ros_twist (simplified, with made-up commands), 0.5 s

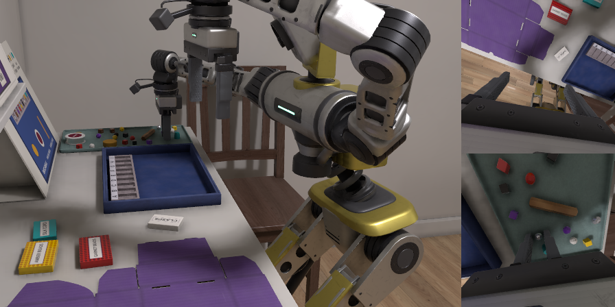R 268 -408 21, 0 0 -100, -17 -98 0, 24. L 378 205 263, 0 0 -100, 0 -100 0, 110. Base. Camera 674 960 456, -39 -86 -33, -92 40 2

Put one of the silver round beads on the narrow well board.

right_twist: {linear: {x: 0.001, y: 0.002, z: 0.030}, angular: {x: 0.00, y: 0.00, z: 0.00}}
right_gripper: {position: 0.000}
left_twist: {linear: {x: 0.000, y: 0.000, z: 0.000}, angular: {x: 0.00, y: 0.00, z: 0.00}}
left_gripper: {position: 0.110}
cmd_vel: {linear: {x: 0.000, y: 0.000}, angular: {z: 0.000}}
